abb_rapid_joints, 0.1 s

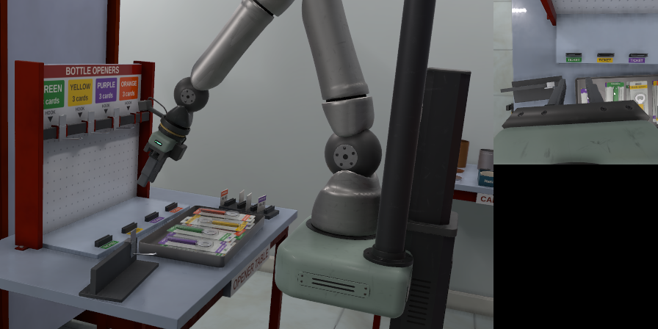R joints 6 14 11 131 -11 10 8, 498 32 964, 43 4 -90, 10 -99 1, 38. Torso joints 527. Base. Camera -153 1233 1279, 32 -93 -19, -94 -34 7
MoveAbsJ [6.1,13.6,10.7,131.4,-11.2,9.9,8.4], vmax, fine, tool0;
g_MoveTo 37.9;
Set_torso [526.9];
Set_base [0.0,0.0,0.0];

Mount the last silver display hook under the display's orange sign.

MoveAbsJ [-7.2,14.7,2.1,134.7,-15.4,5.9,17.3], vmax, fine, tool0;
Set_base [0.0,0.1,0.0];
